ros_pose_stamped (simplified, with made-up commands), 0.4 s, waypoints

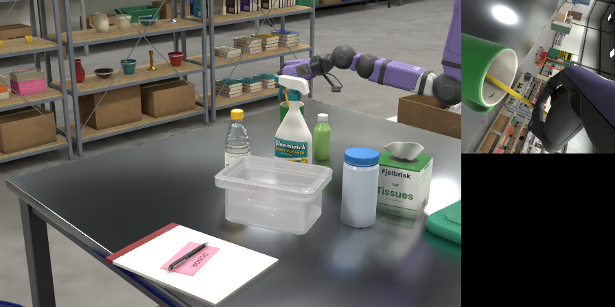R 537 190 148, 85 -23 -47, 25 97 -2, 0, tips 18 39 104, 20 53 103, 7 34 77, -8 30 70, -17 30 62. Base. Camera -976 1757 705, 70 -62 -34, -67 -75 -1
pose: {position: {x: 0.5366, y: 0.1905, z: 0.1482}, orientation: {x: 0.105, y: 0.852, z: -0.074, w: 0.508}}
gripper: {position: 0.0000}
thumb: {thumb_x: 0.0178, thumb_y: 0.0387, thumb_z: 0.1037}
index: {index_x: 0.0202, index_y: 0.0532, index_z: 0.1031}
middle: {middle_x: 0.0069, middle_y: 0.0336, middle_z: 0.0770}
ring: {ring_x: -0.0080, ring_y: 0.0297, ring_z: 0.0700}
little: {little_x: -0.0170, little_y: 0.0304, little_z: 0.0623}
base: {forward: 0.0000, left: 0.0000, turn_left: 0.000}

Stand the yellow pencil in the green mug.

pose: {position: {x: 0.5346, y: 0.1909, z: 0.1369}, orientation: {x: 0.105, y: 0.852, z: -0.074, w: 0.507}}
gripper: {position: 0.0001}
thumb: {thumb_x: 0.0185, thumb_y: 0.0417, thumb_z: 0.1018}
index: {index_x: 0.0205, index_y: 0.0510, index_z: 0.1019}
middle: {middle_x: 0.0069, middle_y: 0.0334, middle_z: 0.0765}
ring: {ring_x: -0.0088, ring_y: 0.0297, ring_z: 0.0688}
little: {little_x: -0.0161, little_y: 0.0307, little_z: 0.0634}
base: {forward: 0.0000, left: 0.0002, turn_left: 0.000}
